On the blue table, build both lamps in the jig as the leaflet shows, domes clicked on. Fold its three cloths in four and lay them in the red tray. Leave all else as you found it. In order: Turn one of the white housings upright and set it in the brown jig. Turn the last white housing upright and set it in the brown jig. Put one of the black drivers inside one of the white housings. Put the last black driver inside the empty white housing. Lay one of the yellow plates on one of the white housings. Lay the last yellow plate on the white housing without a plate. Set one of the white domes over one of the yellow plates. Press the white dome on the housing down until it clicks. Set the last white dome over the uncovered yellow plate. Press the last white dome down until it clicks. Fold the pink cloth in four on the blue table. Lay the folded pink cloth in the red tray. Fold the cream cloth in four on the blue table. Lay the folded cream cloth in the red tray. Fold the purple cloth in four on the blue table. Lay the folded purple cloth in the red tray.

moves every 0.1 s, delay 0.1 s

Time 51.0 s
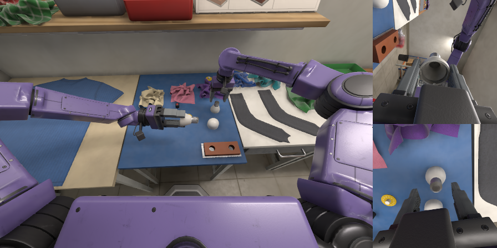C558 R541621366500600500600500501060e593551301 L499594317600500495500400500052e396535284 E500557

L492498511500495500500e479519490
L495499507500497500500e487511493
Le495506498
hold
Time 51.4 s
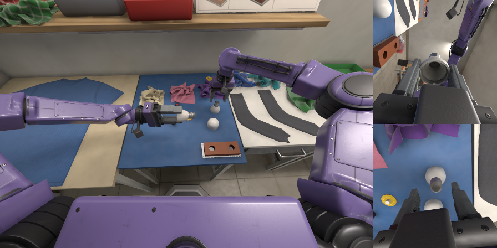C558 R541621366500600500600500501060e593551301 L496593321600500500500400500052e387544280 E500557

hold
L500500499
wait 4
L502500497500502501500
L506499492500505503500
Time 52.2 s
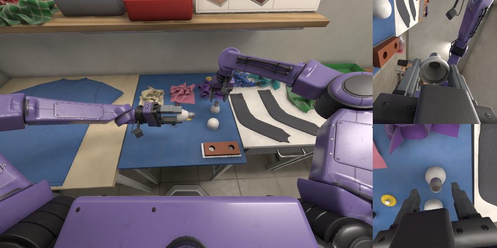C558 R541621366500600500600500501060e593551301 L496593321600500500500400500052e387544280 E500557

L510500487500510505500e507494505
L514500481501514507500e511494508
L516502475502518509500e513493510
L517504470503521512500e517490511
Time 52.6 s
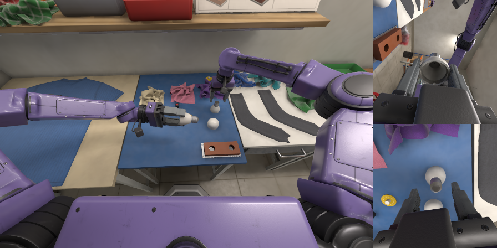C558 R541621366500600500600500501060e593551301 L501594314599508485508400498052e390541283 E500557

L517508466504523515500e519490512
L516512464505523518500e520491512
L514515464507522520500e519492511
L511518467510519521500e517493510
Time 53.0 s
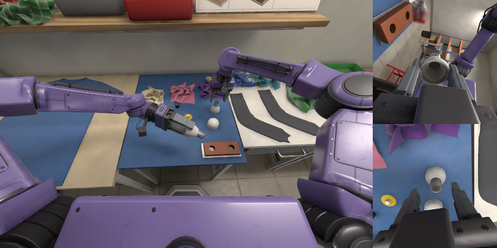C558 R541621366500600500600500501060e592551301 L506596304589525463523403490052e395538286 E500557

L508521472512516522500e515493508
L506523477514511523500e514492506
L504523483515506524500e514491504
L504522489516501525500e515489503
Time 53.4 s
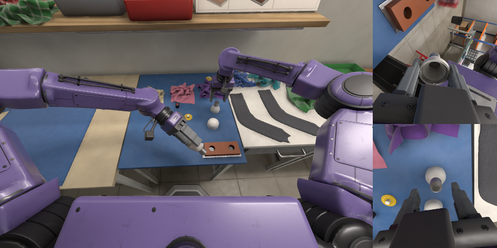C558 R541621366500600500600500501060e593551301 L509605293568557454548418469052e402535289 E500557

L504521495516497524500e518487503
L505520499515493524500e521487503
L506517503514490522500e525487504
L507514506512488521500e527489506
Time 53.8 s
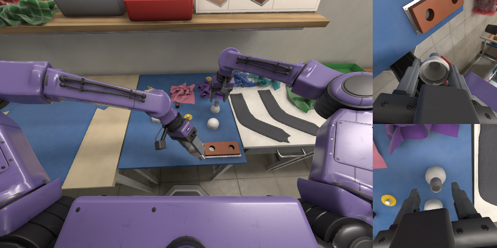C558 R541621366500600500600500501060e593551301 L510611292552579468568439460052e407532291 E500557

L508511509510487519500e529492508
L510510511509486519500e531497511
L512508512507485518500e533503513
L515505513507484518500e535508516
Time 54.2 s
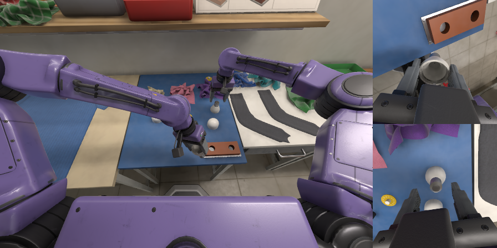C558 R541621366500600500600500501060e593551301 L514616296532594487588465467052e420530295 E500557

L518502513505484517500e537513517
L521499513505484516500e539517518
L522497513503484515500e539519516
L522495511503485513500e538518513
